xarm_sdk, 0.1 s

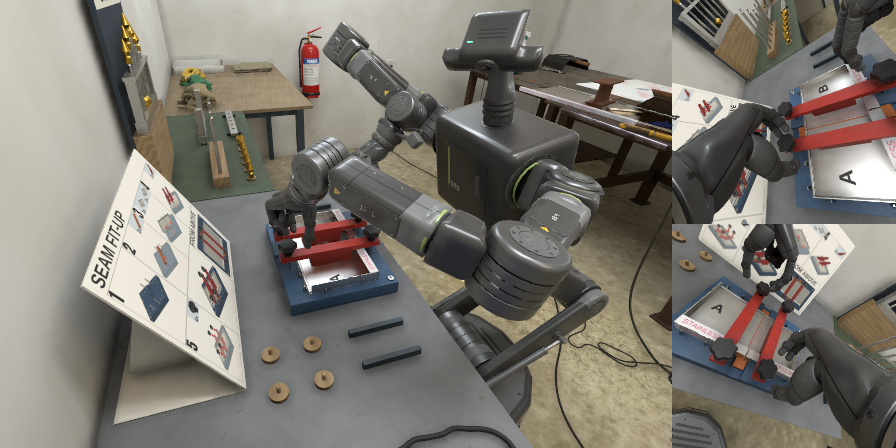R 376 -54 923, 0 0 -100, 100 -10 0, 47, tips 12 16 124, 24 78 125, 6 78 126, -9 40 61, -21 39 55. L 547 52 923, 0 0 -100, -32 95 0, 46, tips 17 -16 124, 23 -77 125, 6 -76 125, -10 -40 62, -21 -39 55. Base. Camera 677 658 1353, -28 -79 -55, -95 32 2
right.set_servo_cartesian([375.6, -54.3, 922.7, -180.0, -0.3, 84.3])
right.set_gripper_position(420)
right.move_thumb(12.0, 15.8, 124.4)
right.move_index(24.4, 78.5, 125.4)
right.move_middle(6.4, 77.9, 125.8)
right.move_ring(-9.3, 39.8, 61.0)
right.move_little(-21.3, 39.3, 55.4)
left.set_servo_cartesian([547.5, 51.5, 923.2, -179.9, 0.2, -161.2])
left.set_gripper_position(408)
left.move_thumb(17.2, -15.7, 124.1)
left.move_index(23.3, -77.3, 125.1)
left.move_middle(5.9, -76.3, 124.6)
left.move_ring(-9.5, -39.9, 62.4)
left.move_little(-21.2, -38.6, 55.5)
base.move(0.0, 0.0, 0.0)

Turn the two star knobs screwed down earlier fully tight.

right.set_servo_cartesian([374.0, -86.4, 939.9, -180.0, -0.3, 92.3])
right.set_gripper_position(419)
right.move_thumb(15.0, 15.8, 124.4)
right.move_index(24.2, 77.8, 125.4)
right.move_middle(6.1, 77.6, 125.8)
right.move_ring(-10.4, 40.8, 65.0)
right.move_little(-21.3, 39.3, 57.4)
left.set_servo_cartesian([507.5, 83.4, 940.2, -179.9, 0.1, -161.2])
left.set_gripper_position(411)
left.move_thumb(15.5, -16.0, 124.1)
left.move_index(23.4, -77.4, 125.0)
left.move_middle(6.0, -76.5, 124.5)
left.move_ring(-9.7, -39.9, 63.6)
left.move_little(-20.8, -39.0, 57.7)
base.move(0.1, 0.1, 0.0)
